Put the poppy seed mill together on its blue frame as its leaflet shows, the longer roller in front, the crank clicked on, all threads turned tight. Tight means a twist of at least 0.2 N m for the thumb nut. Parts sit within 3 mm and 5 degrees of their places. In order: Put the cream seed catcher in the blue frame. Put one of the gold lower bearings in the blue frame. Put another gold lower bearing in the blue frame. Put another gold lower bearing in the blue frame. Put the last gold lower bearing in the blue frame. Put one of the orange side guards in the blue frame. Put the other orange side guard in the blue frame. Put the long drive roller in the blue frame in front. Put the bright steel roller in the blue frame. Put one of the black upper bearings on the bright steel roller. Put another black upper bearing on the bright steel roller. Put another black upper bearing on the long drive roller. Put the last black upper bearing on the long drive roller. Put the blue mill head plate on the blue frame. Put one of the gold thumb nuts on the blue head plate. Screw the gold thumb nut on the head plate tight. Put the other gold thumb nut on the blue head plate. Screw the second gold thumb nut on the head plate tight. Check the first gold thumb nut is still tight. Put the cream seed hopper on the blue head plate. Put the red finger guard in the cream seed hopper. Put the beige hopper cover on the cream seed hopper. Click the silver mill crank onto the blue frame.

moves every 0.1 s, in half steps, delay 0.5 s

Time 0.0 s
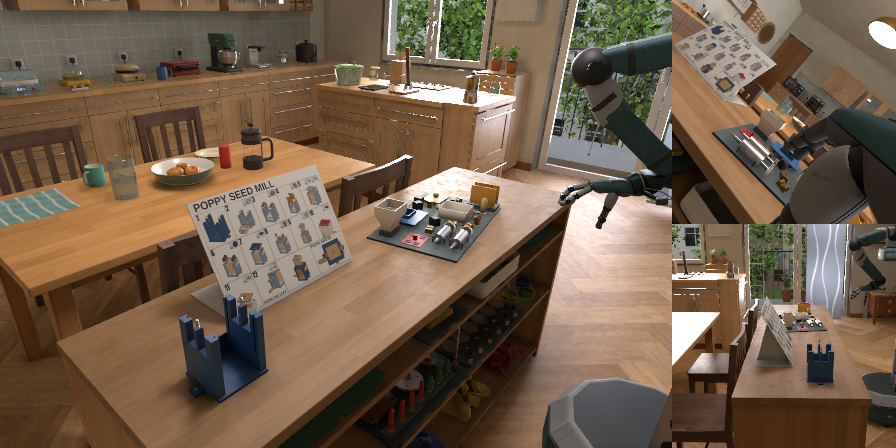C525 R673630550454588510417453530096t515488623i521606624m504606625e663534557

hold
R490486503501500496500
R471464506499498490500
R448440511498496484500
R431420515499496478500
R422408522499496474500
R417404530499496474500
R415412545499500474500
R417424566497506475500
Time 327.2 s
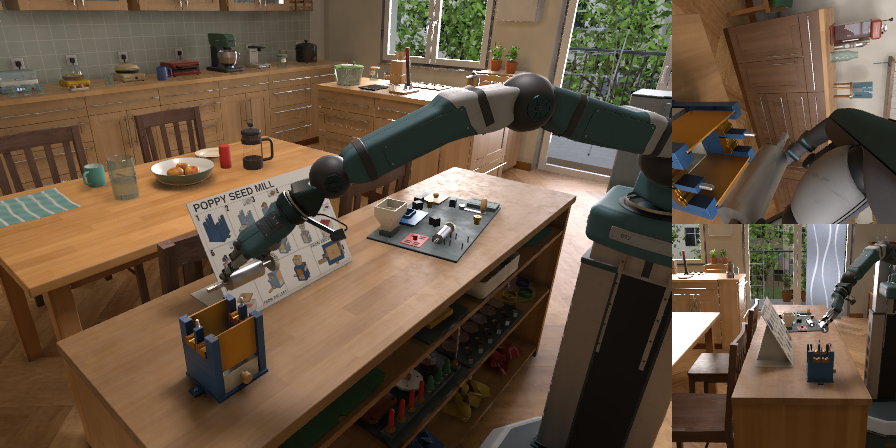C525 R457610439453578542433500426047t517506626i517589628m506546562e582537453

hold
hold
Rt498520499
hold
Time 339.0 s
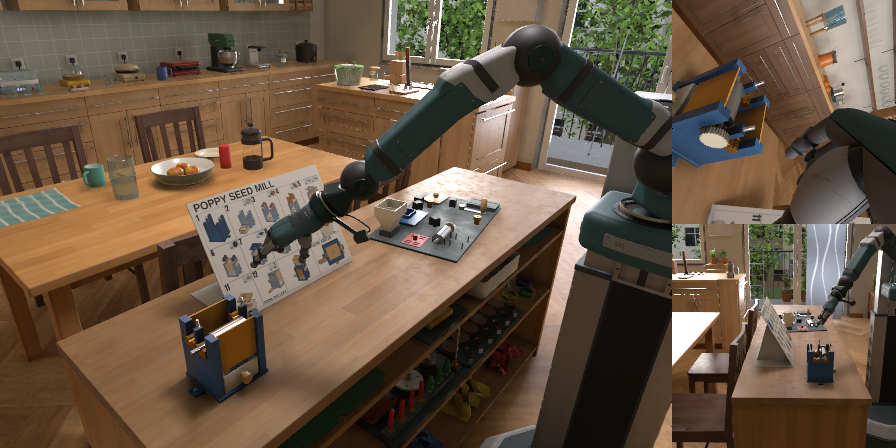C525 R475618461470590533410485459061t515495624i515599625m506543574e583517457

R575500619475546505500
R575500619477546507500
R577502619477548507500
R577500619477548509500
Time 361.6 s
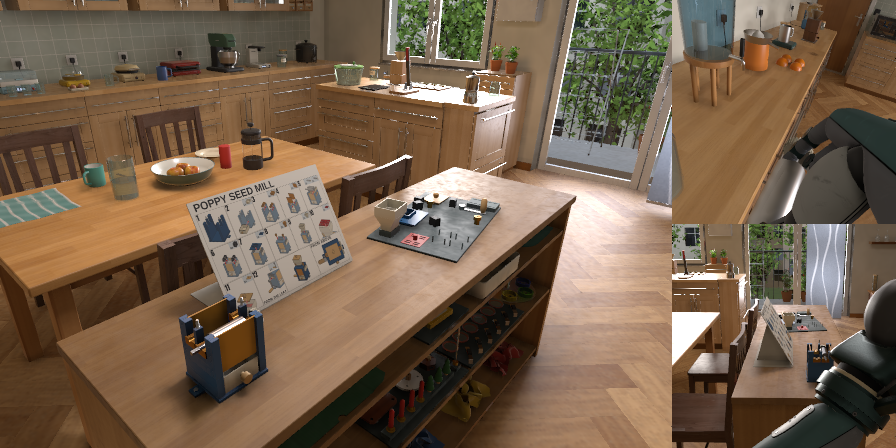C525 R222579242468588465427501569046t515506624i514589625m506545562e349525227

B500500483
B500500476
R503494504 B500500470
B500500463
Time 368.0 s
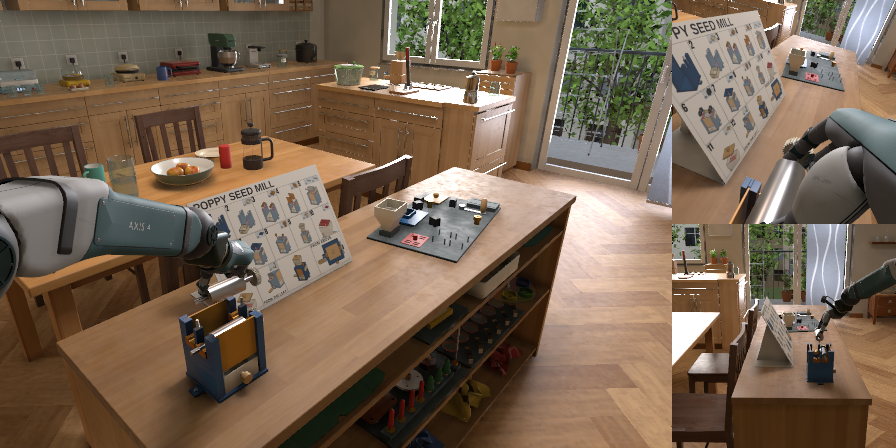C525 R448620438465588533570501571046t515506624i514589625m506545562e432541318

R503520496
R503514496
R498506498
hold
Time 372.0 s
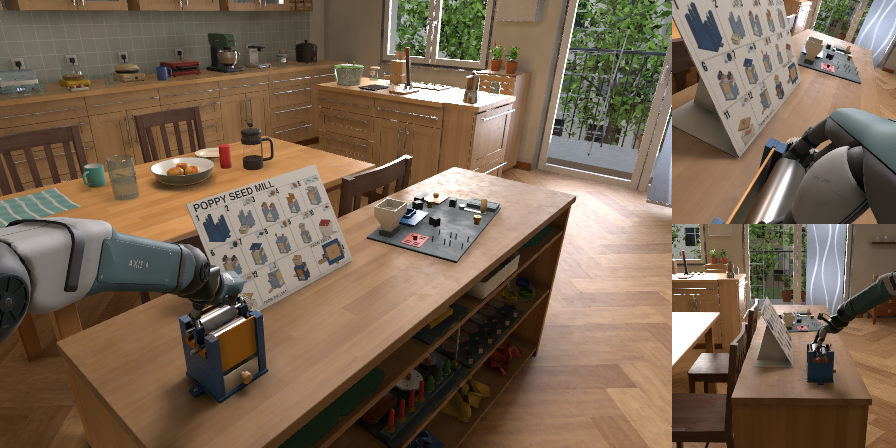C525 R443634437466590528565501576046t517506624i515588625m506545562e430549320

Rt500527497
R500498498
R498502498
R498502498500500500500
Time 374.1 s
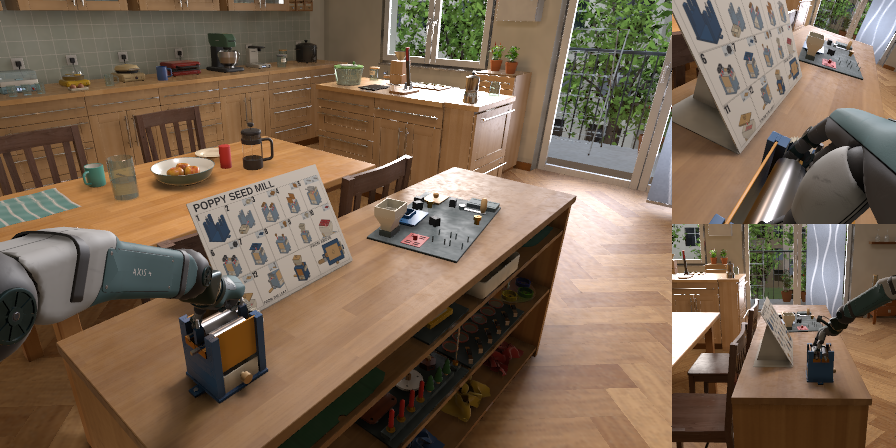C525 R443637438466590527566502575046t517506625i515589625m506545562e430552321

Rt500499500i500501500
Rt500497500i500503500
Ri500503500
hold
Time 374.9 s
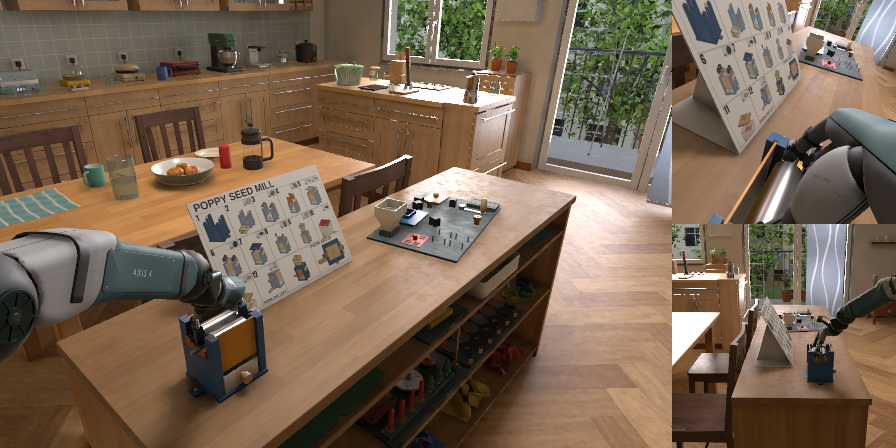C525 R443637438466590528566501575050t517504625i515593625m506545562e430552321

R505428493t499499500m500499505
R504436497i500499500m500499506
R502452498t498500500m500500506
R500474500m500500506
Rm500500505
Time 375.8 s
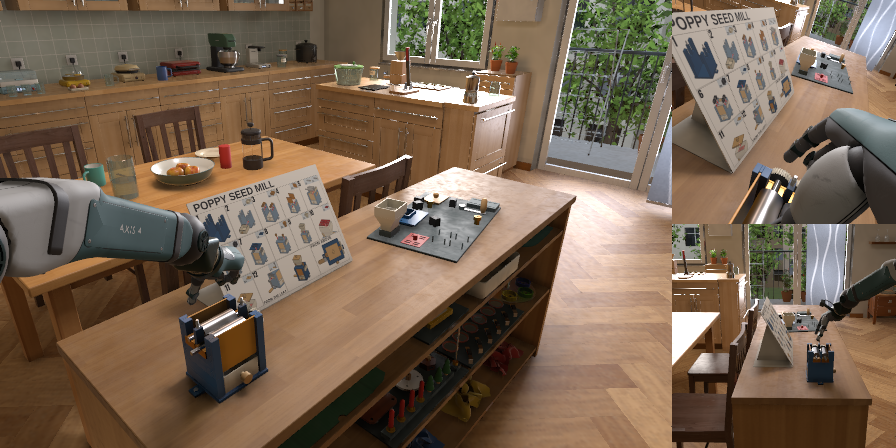C525 R444619436467590529566501575052t516501625i515593625m506544568e430538318

R500502500
hold
hold
hold
R514500484500490488500t500512500i501487500
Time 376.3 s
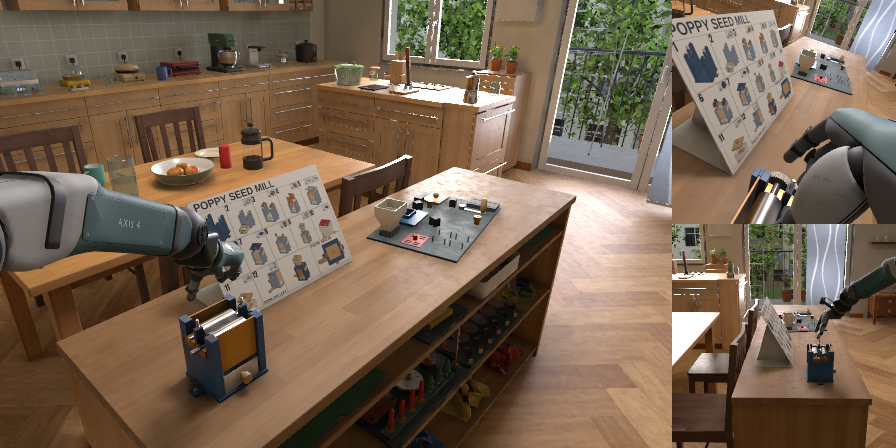C525 R444618436466590528566501575053t515500624i515593625m506543574e430538318

R529498465497478475500
R545496447495470463500t500511500i500488500
R555498435494462453500t500510500i500490500
R560498427493456447500t500510500i500495500
R565500422489456444500i500495500
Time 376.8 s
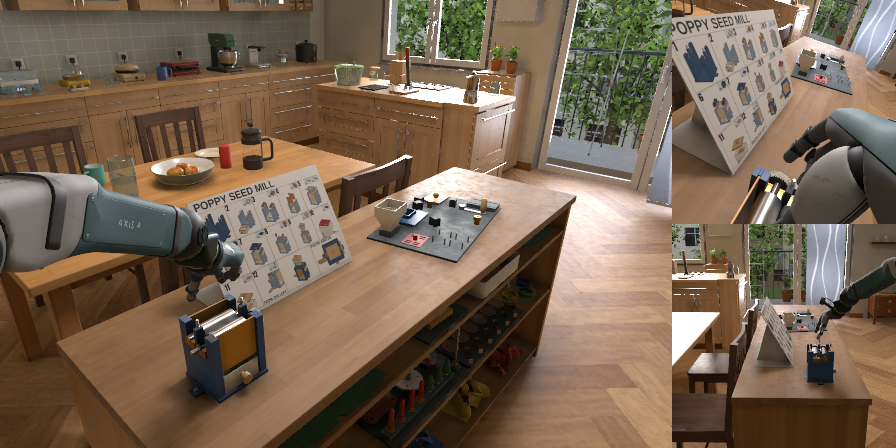C525 R444618436466590528566501575053t515500624i515593625m506543574e430538318

R567500420487456442500t500506499i500491499m500500499
R565502420487456442500t500501500i500498500m500501500
R567502420485456442500t500511498i501489498m500500499
R567502420483458441500t500499500i500503500m500500501
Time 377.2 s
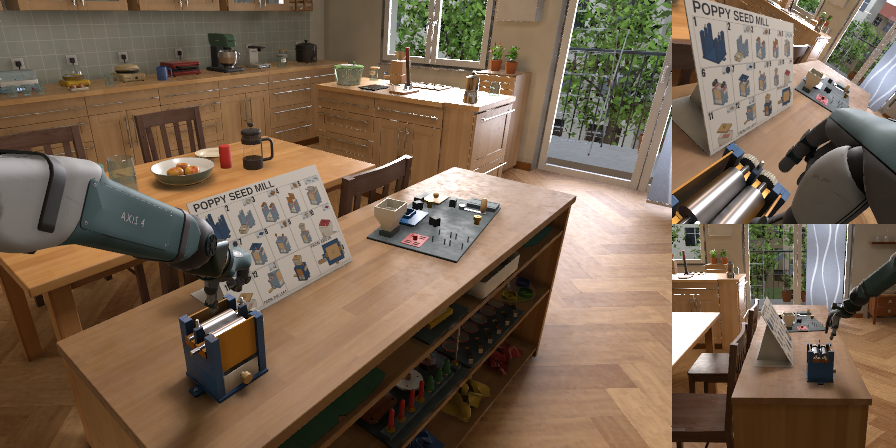C525 R454619425486597521546488588031t515514625i515577625m506543574e433528313

R564504424483462445500
R559504431484466452500i499506501
R547504448487474462500
R533502462489482472500
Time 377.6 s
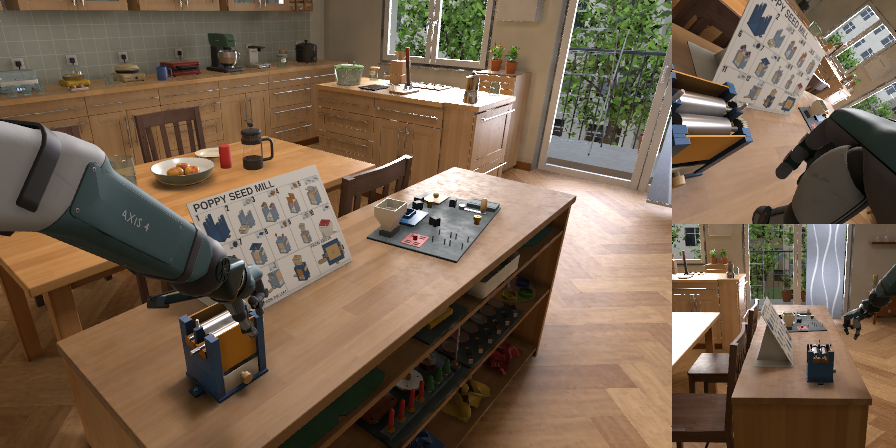C525 R469619408524596515507483598019t515522624i515569625m506543574e437517305

R519502478494492485500
hold
hold
R502500500
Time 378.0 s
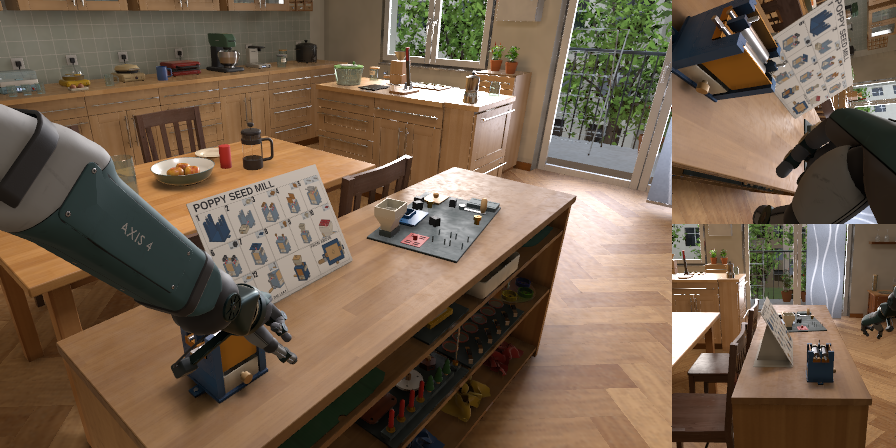C525 R484619391557581516474499597020t515522624i515572625m506543575e441511299

R502500500500500500500 B499500500
B491500500
B477500500
R503498496 B467500500
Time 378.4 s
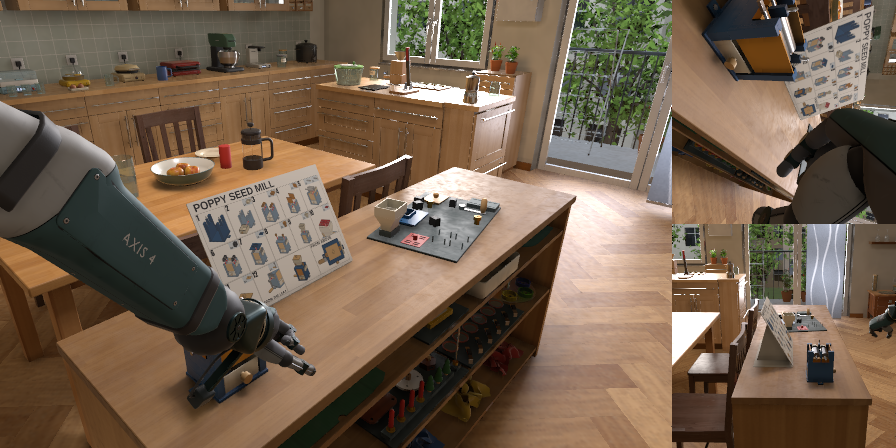C525 R488619386565574518466507594021t515522624i515572625m506543575e442510297

B467500500
B477500500
B492500501
B500500505
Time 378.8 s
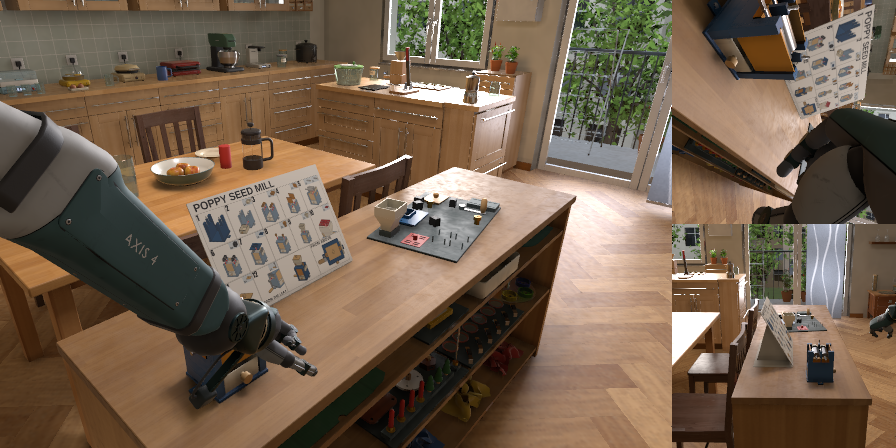C525 R489619386566573517467508594021t515522624i515572625m506543575e443510296

B501500512
B500500519
B500500525
R498500502 B500500531
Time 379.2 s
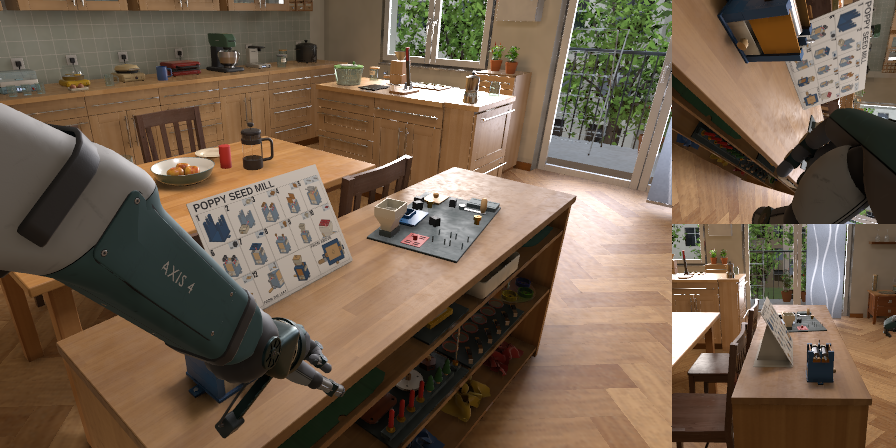C525 R499619375565574518467507594021t515522624i515572625m506543575e452510287

B500500538
B500500543
B500500549
R498500500 B500500554
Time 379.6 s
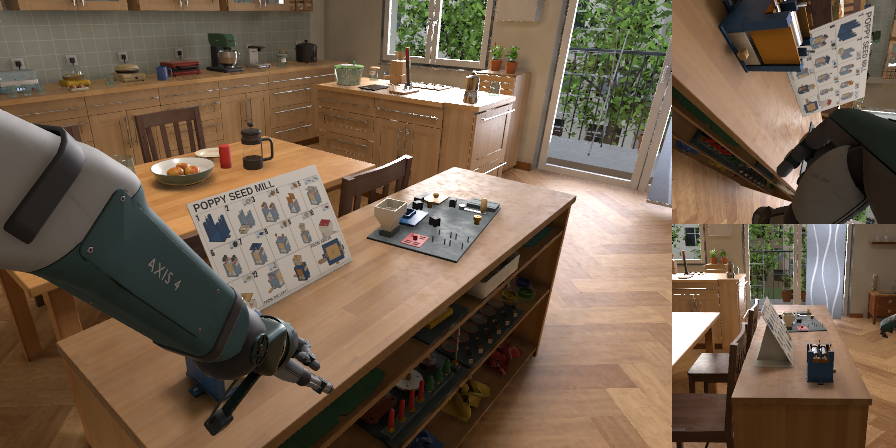C525 R493619378565574520464507593021t515522624i515572625m506543575e450510288

B500500559
B500500563
B500500567
B500500570
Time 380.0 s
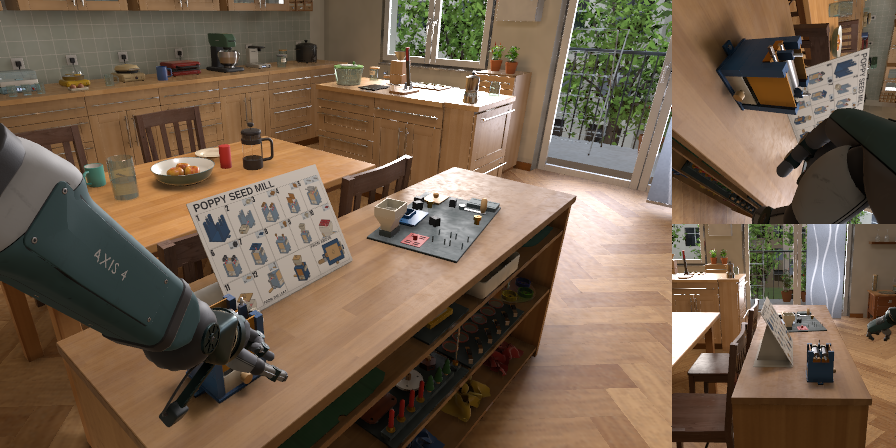C525 R475619383562574527453507588021t515522624i515572625m506543575e442510289

R498500500 B500500574
B500500577
B500500579
B500500581
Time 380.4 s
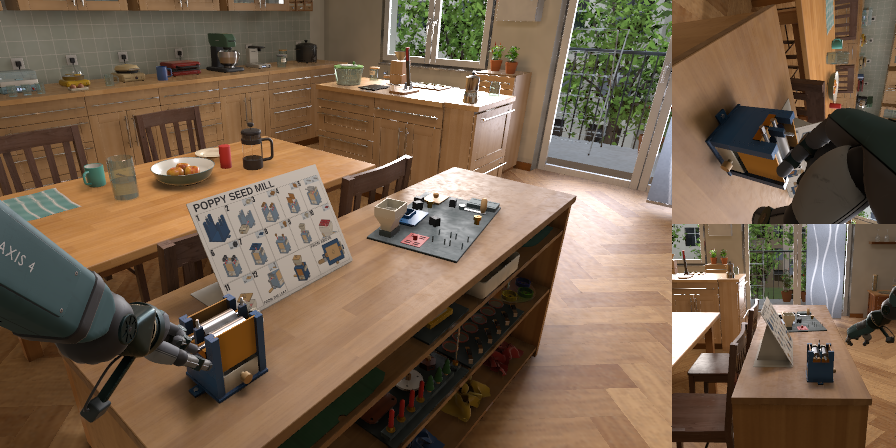C525 R444619388556574537438507578021t515522624i515572625m506543575e429510289

B500500583
B500500584
B500500584
B500500583
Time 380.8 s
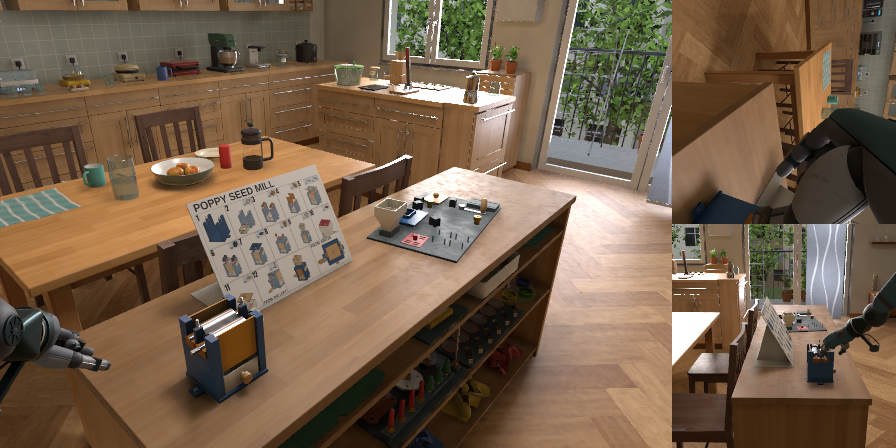C525 R406619385546574549422507563021t515522624i515572625m506543575e413510286

B500500583
B500500582
B500500580
B500500578
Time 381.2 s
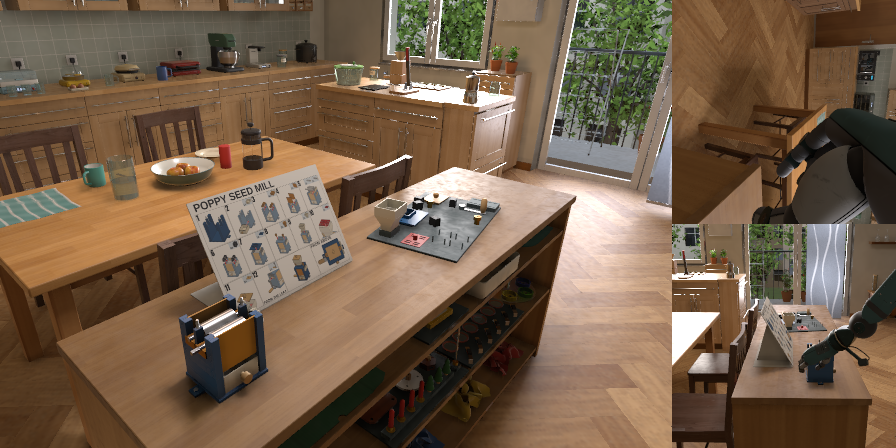C525 R364619373533574559409507541021t515522624i515572625m506543575e396510278

B500500575
B500500571
B500500568
B500500564
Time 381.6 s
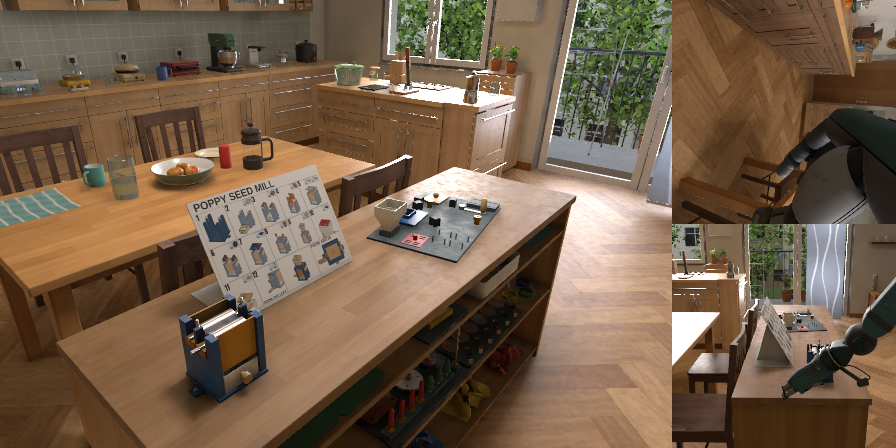C525 R327619350517574565402507517021t515522624i515572625m506543575e382510266

B500500559
B500500555
B500500550
R500500500 B500500544
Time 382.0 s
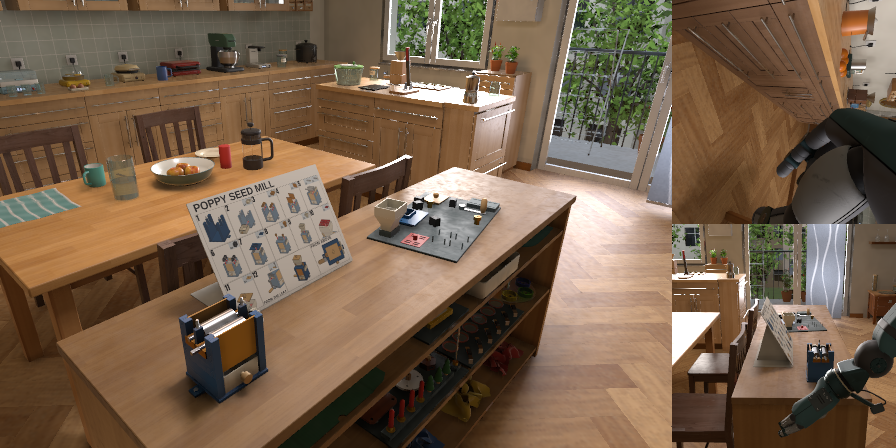C525 R300619321501574568400507494021t515522624i515572625m506543575e372510252

B500500537
B500500532
R500498500 B500500526
B500500520
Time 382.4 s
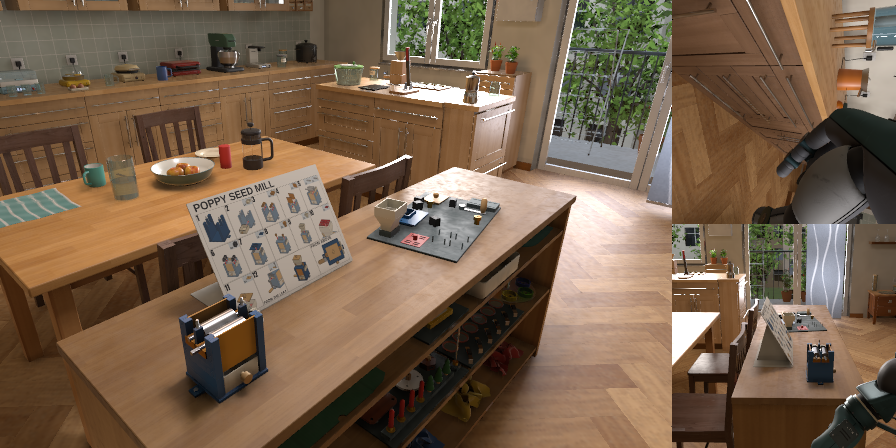C525 R283619294489574567403507475021t515522624i515572625m506543575e367510240

R500500500 B500500513
R502500502 B500500506
hold
R500500500
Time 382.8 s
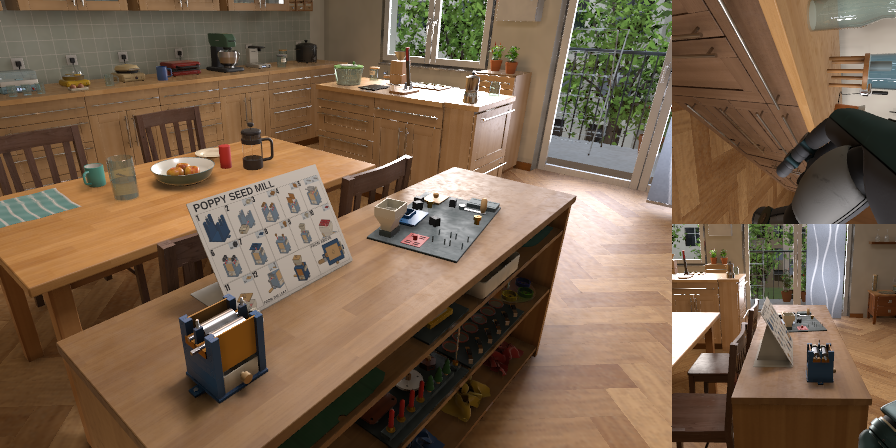C525 R275619276481574565407507464021t515522624i515572625m506543575e365510232

hold
hold
R500500498
R499500492500498500500
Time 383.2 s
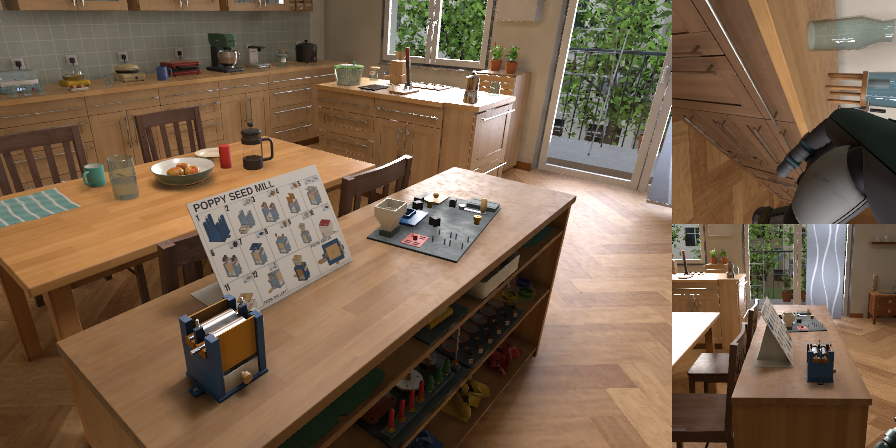C525 R272619269478574564409507460021t515522624i515572625m506543575e364510229

R496500485
R498500488
hold
hold
hold
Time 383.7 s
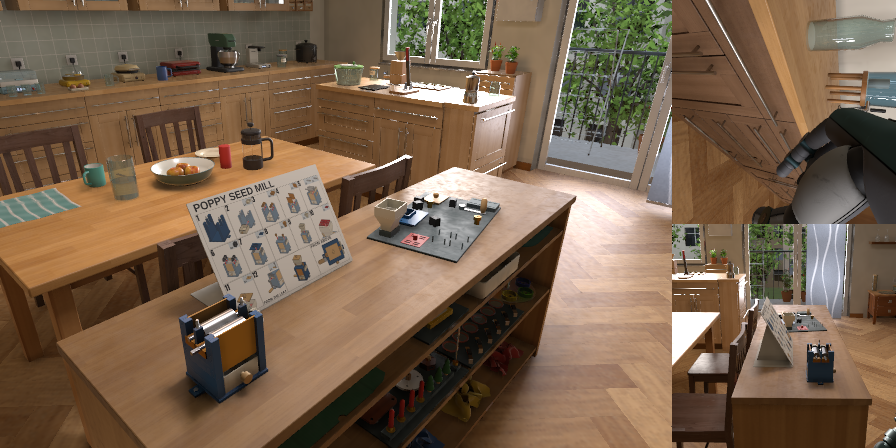C525 R272619269478574564409507460021t515522624i515572625m506543575e364510229

hold
hold
R498500498500500500500
hold
hold
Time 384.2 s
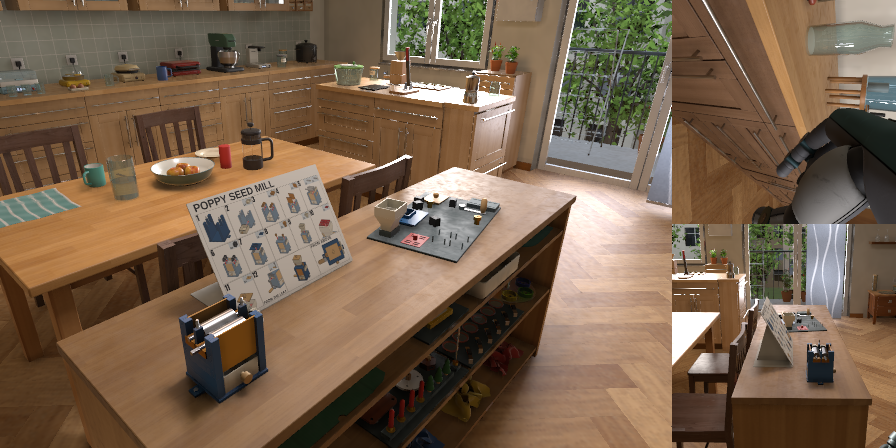C525 R272619267477574564409507459021t515522624i515572625m506543575e364509228

hold
B499500501
B495500500
B490500500
B485500500
B480500500
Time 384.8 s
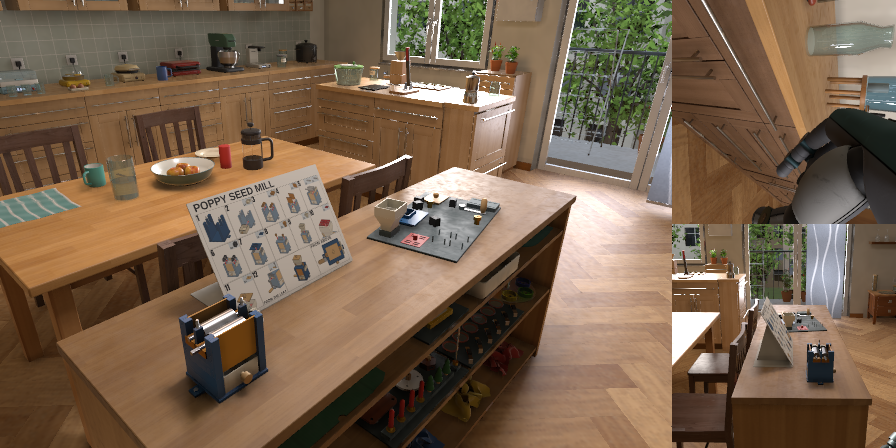C525 R272619266477574564409507459021t515522624i515572625m506543575e364509228

B475500499
B470500499
B465500499
B460500499
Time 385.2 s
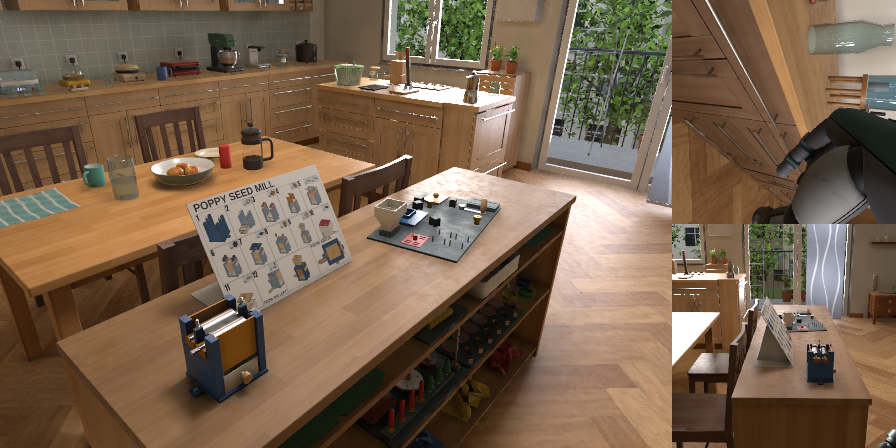C525 R274619268477574564409507459021t515522624i515572625m506543575e365509229

B456500499
B452500499
B449500498
B445500498
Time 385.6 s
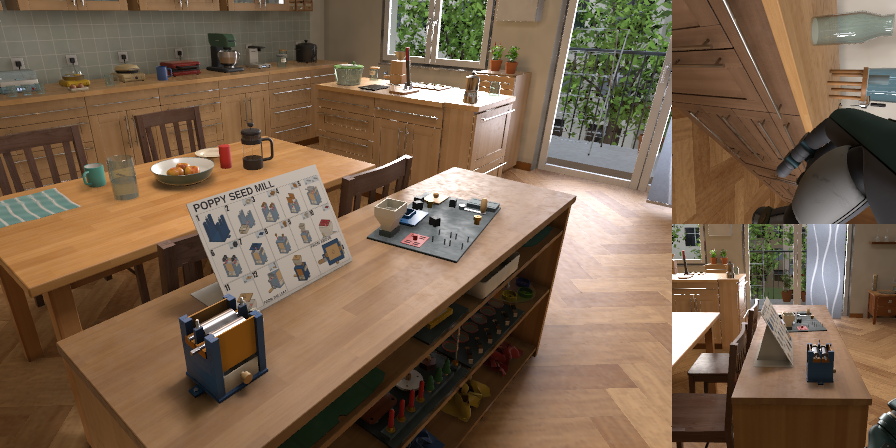C525 R282619278477574564409507459021t515522624i515572625m506543575e372509237

B441500498
B438500499
B436500498
B433500498
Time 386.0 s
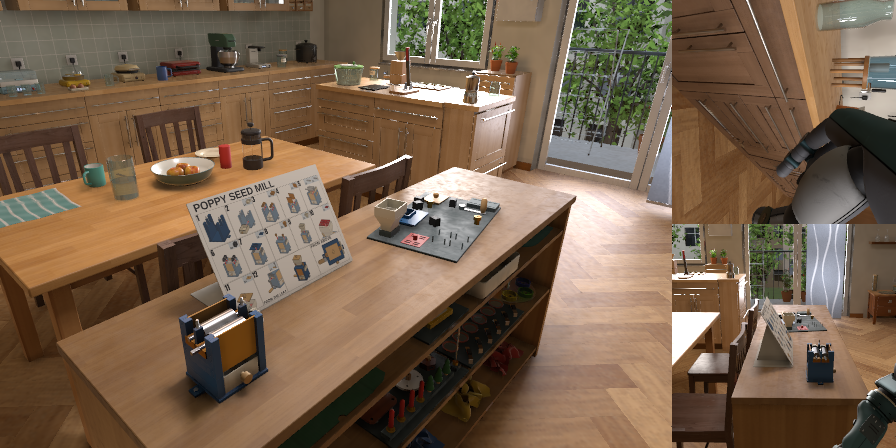C525 R295619293478574564409507459021t515522624i515572625m506543575e385509252

B431500498
B429500498
B428500498
B427500498
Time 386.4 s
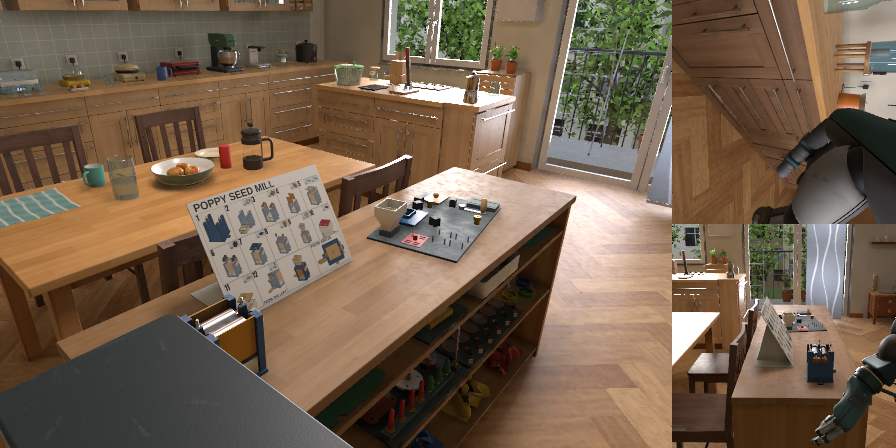C525 R313619313478574564409507460021t515522624i515572625m506543575e403509271

B427500498
B427500498
B426500498
B427500498
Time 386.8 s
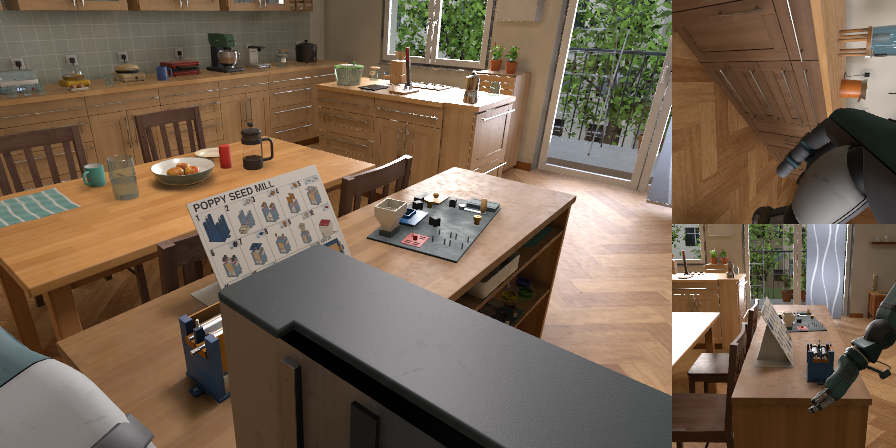C525 R334619337478574564408507460021t515522624i515572625m506543575e423509294

B428500498
B429500498
B431500498
B433500498
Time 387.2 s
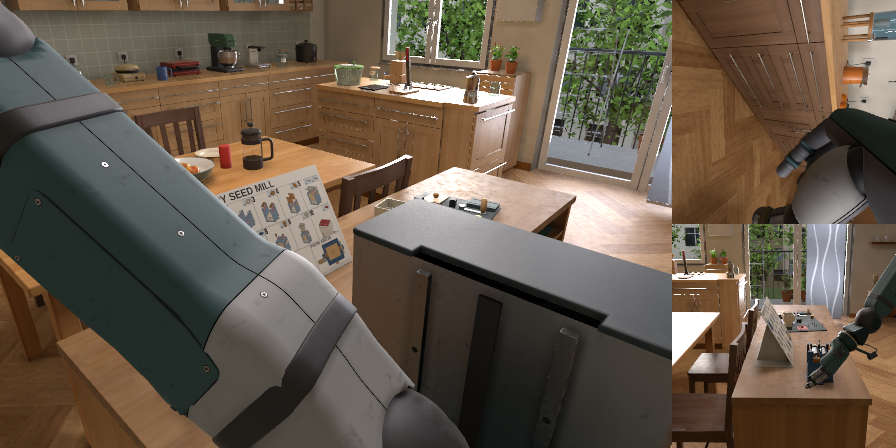C525 R357619361478574564408507461021t515522624i515572625m506543575e445509318

B435500498
B437500499
B441500499
B444500499
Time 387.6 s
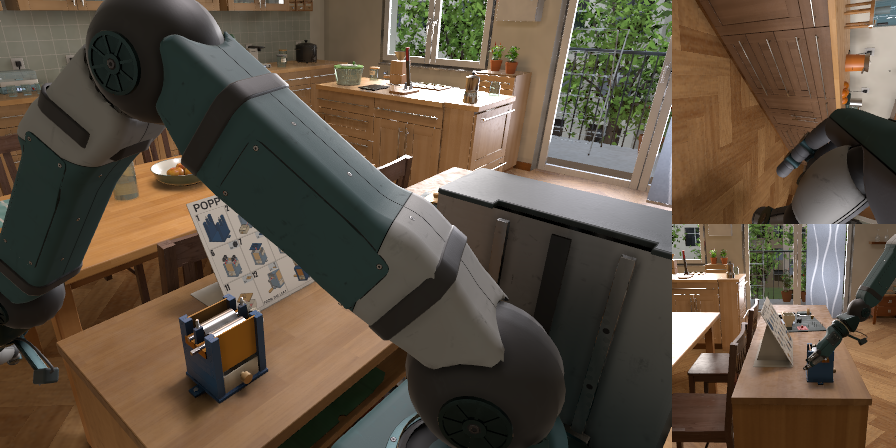C525 R379619385479574564408507461021t515522624i515572625m506543575e467509341

B447500498
R500500500 B451500498
B456500499
B460500499
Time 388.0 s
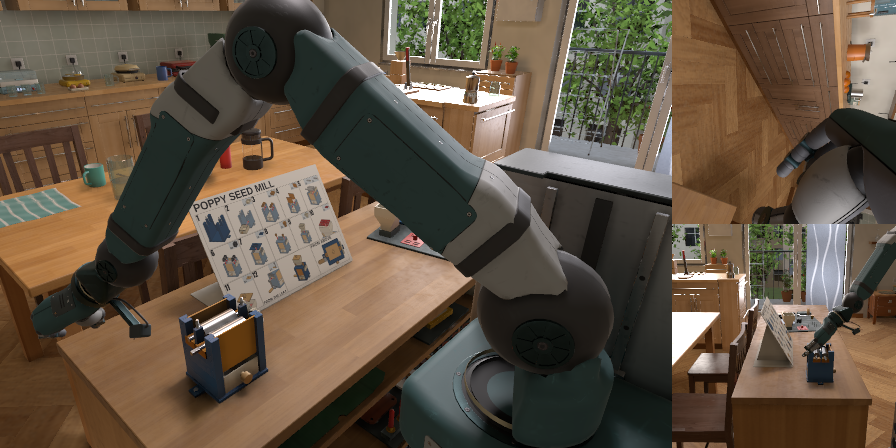C525 R399619407479574564408507462021t515522624i515572625m506543575e487509363

B464500499
B468500499
B473500500
B478500500
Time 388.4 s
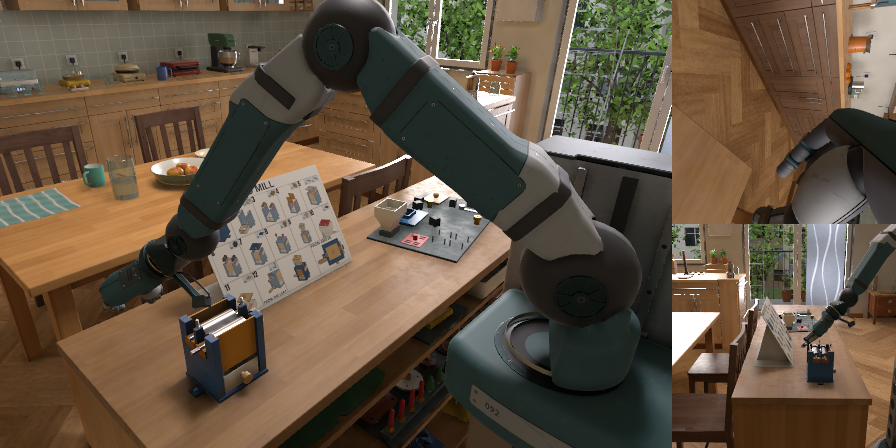C525 R415619424479574564408507462021t515522624i515572625m506543575e504509380

B484500500
B489500500
B494500500
B497500500
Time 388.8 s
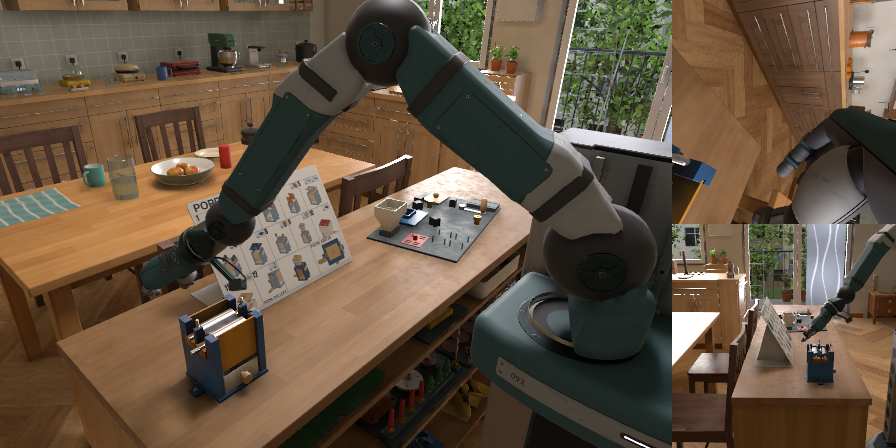C525 R426619435479574564408507462021t515522624i515572625m506543575e515509392

B496500500
B491500500
B486500500
B481500500
